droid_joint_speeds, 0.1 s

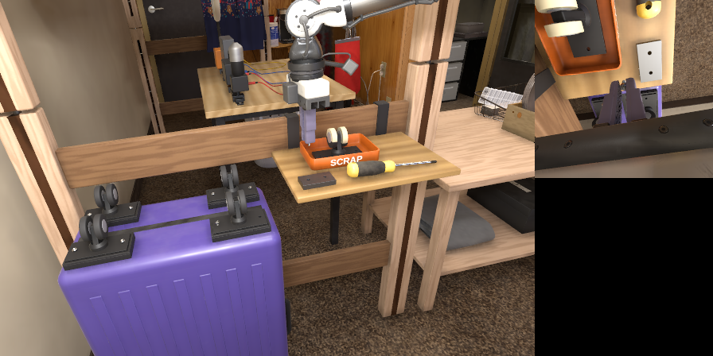R joints 73 107 -104 88 -72 78 156, 722 -287 827, -2 0 -100, -57 82 1, 8. Torso joints 542. Base. Camera 568 364 1101, 32 -82 -48, -94 -32 -7

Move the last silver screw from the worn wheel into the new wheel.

[-0.64, -0.20, -0.14, -0.28, -0.12, -0.11, 0.16, 1.00, -0.002, 0.000, 0.000, 0.00]
